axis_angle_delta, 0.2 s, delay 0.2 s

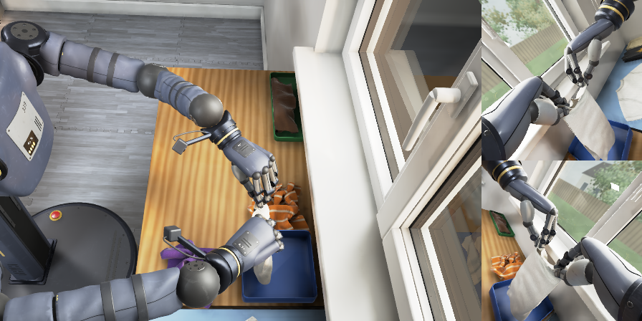R 663 -265 1042, 32 38 -87, 64 59 50, 0, tips 14 40 125, 22 50 126, 9 55 127, -12 47 122, -28 49 109. L 661 -178 1041, 32 -39 -86, -65 58 -50, 0, tips 16 -43 124, 22 -53 127, 9 -52 127, -12 -47 122, -27 -49 109. Base. Camera 577 -668 1846, 4 59 -80, 100 0 5

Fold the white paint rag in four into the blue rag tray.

right position: 0.0 0.0 0.0; thumb: 0.7 4.0 -2.3; index: -0.4 -2.4 -1.2; middle: -0.4 -1.6 -0.8; ring: 0.0 0.0 0.0; little: 0.0 0.1 0.0
left position: 0.0 0.0 0.0; thumb: 0.4 -3.6 -2.1; index: -0.4 2.5 -1.2; middle: -0.4 1.4 -0.8; ring: 0.0 0.0 0.0; little: 0.0 0.0 0.0
base: 0.0 0.0 0.0
